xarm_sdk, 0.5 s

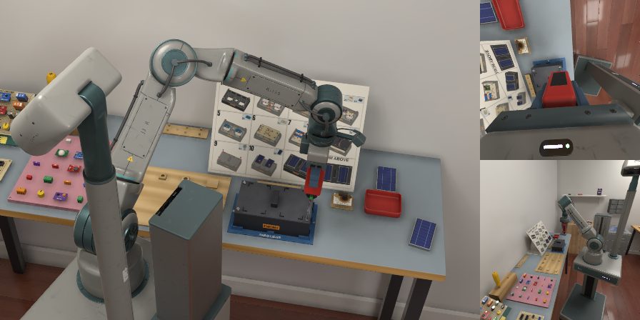R -251 -423 223, 1 0 -100, -28 96 0, 42. Base. Camera -643 791 1453, 32 -65 -69, -88 -47 3
arm.set_servo_cartesian([-251.1, -422.5, 223.3, 180.0, 0.7, -163.9])
arm.set_gripper_position(324)
base.move(0.0, 0.0, 0.0)

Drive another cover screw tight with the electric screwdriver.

arm.set_servo_cartesian([-250.8, -422.8, 217.4, 180.1, 0.3, -164.4])
arm.set_gripper_position(244)
